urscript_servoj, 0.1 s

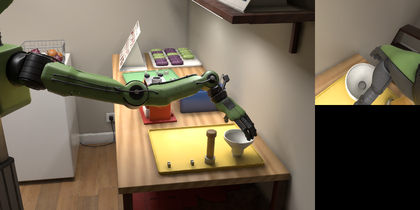R joints 50 57 36 -75 86, 435 -796 130, 28 -18 -94, -52 -85 0, 96, tips 15 -25 115, 21 119 116, 4 120 117, -12 120 113. Torso joints 699. Base. Camera -785 -1039 763, 82 40 -40, 43 -90 -1
servoj([0.8711, 1.0033, 0.6204, -1.3005, 1.4955])
rq_move(0)
set_thumb([0.015, -0.025, 0.115])
set_index([0.021, 0.119, 0.116])
set_middle([0.004, 0.120, 0.117])
set_ring([-0.012, 0.120, 0.113])
set_torso([0.699])
set_base([0.000, 0.000, 0.0000])

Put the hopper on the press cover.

servoj([0.8747, 1.0028, 0.6138, -1.2958, 1.4938])
set_thumb([0.015, -0.025, 0.116])
set_base([0.000, 0.000, 0.0001])
